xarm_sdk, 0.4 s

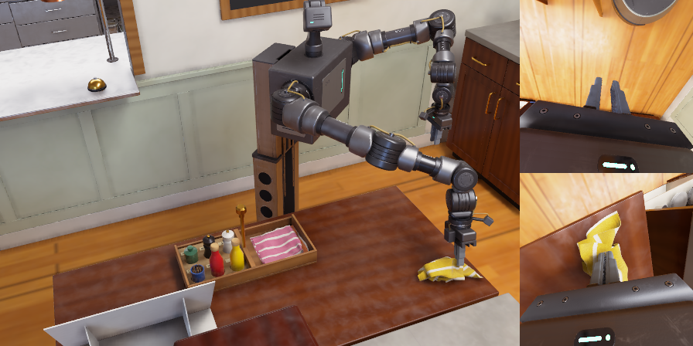R 715 -334 48, 19 -22 -96, 62 -73 29, 2. L 484 208 134, 0 0 -100, -72 70 0, 18. Base. Camera 822 -1684 1272, -43 70 -57, 87 49 -4
right.set_servo_cartesian([715.4, -334.0, 48.3, 162.8, 0.0, 40.3])
right.set_gripper_position(14)
left.set_servo_cartesian([484.3, 207.8, 133.8, 179.9, -0.1, -134.2])
left.set_gripper_position(135)
base.move(0.0, 0.0, 0.0)

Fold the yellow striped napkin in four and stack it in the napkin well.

right.set_servo_cartesian([707.9, -333.6, 82.5, 163.0, 0.0, 40.4])
right.set_gripper_position(26)
left.set_servo_cartesian([484.3, 207.9, 133.8, 179.9, -0.1, -134.2])
